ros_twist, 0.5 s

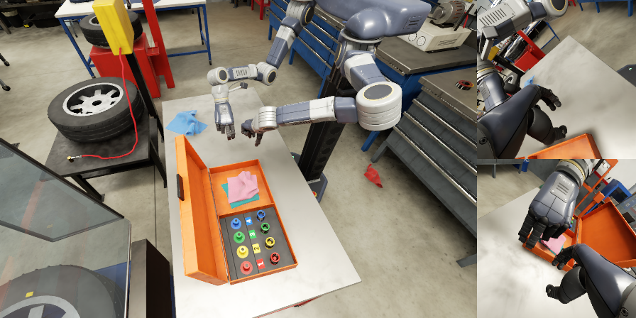R 507 130 148, -4 -1 -100, 8 100 -1, 39, tips 15 20 124, 24 74 125, 6 74 125, -10 40 66, -21 39 59. L 415 201 148, 4 0 -100, -9 100 0, 39, tips 14 -20 124, 24 -74 125, 7 -74 125, -10 -40 66, -21 -39 60. Base. Camera 642 822 817, -15 -62 -77, -97 25 -1

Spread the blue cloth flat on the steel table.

right_twist: {linear: {x: 0.000, y: -0.003, z: 0.000}, angular: {x: 0.00, y: 0.00, z: 0.00}}
right_gripper: {position: 0.039}
right_thumb: {thumb_x: 0.000, thumb_y: 0.000, thumb_z: 0.000}
right_index: {index_x: 0.000, index_y: 0.000, index_z: 0.000}
right_middle: {middle_x: 0.000, middle_y: 0.000, middle_z: 0.000}
right_ring: {ring_x: 0.000, ring_y: 0.000, ring_z: 0.000}
right_little: {little_x: 0.000, little_y: 0.000, little_z: 0.000}
left_twist: {linear: {x: 0.000, y: -0.003, z: 0.001}, angular: {x: 0.00, y: 0.00, z: 0.00}}
left_gripper: {position: 0.039}
left_thumb: {thumb_x: 0.000, thumb_y: 0.000, thumb_z: 0.000}
left_index: {index_x: 0.000, index_y: 0.000, index_z: 0.000}
left_middle: {middle_x: 0.000, middle_y: 0.000, middle_z: 0.000}
left_ring: {ring_x: 0.000, ring_y: 0.000, ring_z: 0.000}
left_little: {little_x: 0.000, little_y: 0.000, little_z: 0.000}
cmd_vel: {linear: {x: -0.034, y: -0.207}, angular: {z: 0.000}}
